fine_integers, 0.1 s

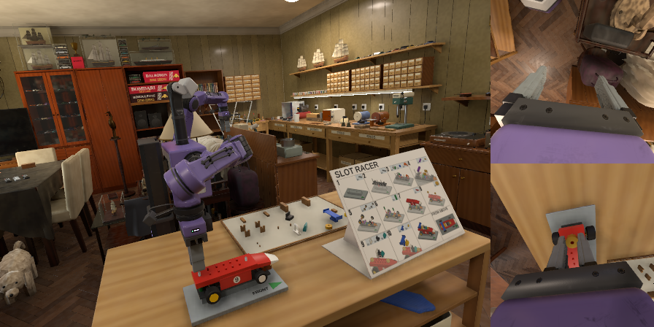R -79 -760 117, -1 0 -100, 2 100 0, 22. L 417 403 288, 0 0 -100, 0 100 0, 94. Base. Camera -164 -1340 492, 36 90 -24, 91 -39 -9
-7868,-75963,11664,-283,-31357,-36,2248,41732,40329,28817,-3,-31415,-8,9400,0,0,0

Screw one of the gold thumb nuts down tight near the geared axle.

-7849,-75979,11534,-283,-31352,-25,1765,41745,40363,28799,-3,-31416,-4,9400,-23,2,2
